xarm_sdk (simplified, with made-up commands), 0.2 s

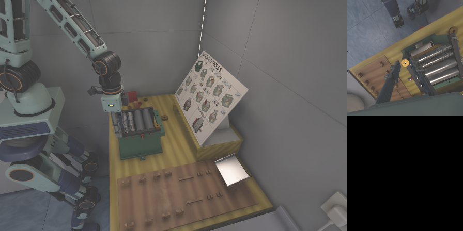R 364 -183 177, 0 0 -100, 22 97 0, 34. Base. Camera 403 -780 700, 24 75 -62, 96 -28 4
arm.set_servo_cartesian([364.3, -182.6, 177.1, -179.9, -0.1, 167.1])
arm.set_gripper_position(208)
base.move(0.0, 0.0, 0.0)

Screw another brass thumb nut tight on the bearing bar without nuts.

arm.set_servo_cartesian([364.6, -176.3, 193.1, -179.9, -0.1, 170.1])
base.move(0.0, -0.1, 0.0)
